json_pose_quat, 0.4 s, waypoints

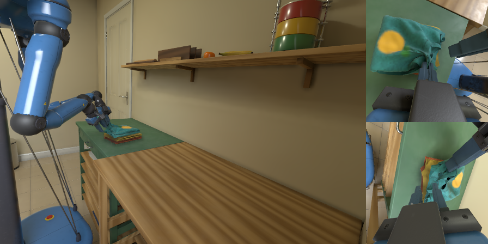R 349 -61 96, 56 22 -80, 75 29 60, 28. L 417 6 103, 6 -61 -79, -100 -9 -1, 3. Base. Camera -145 -1106 397, 76 61 -21, 64 -76 8
{"right": {"position": [0.349, -0.061, 0.096], "rotation": [0.176, 0.534, 0.784, 0.262], "gripper": 0.028}, "left": {"position": [0.417, 0.006, 0.103], "rotation": [0.216, 0.699, -0.638, 0.242], "gripper": 0.003}, "base": [0.000, 0.000, 0.000]}

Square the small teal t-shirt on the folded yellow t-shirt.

{"right": {"position": [0.339, -0.060, 0.097], "rotation": [0.206, 0.478, 0.785, 0.336], "gripper": 0.040}, "left": {"gripper": 0.000}}
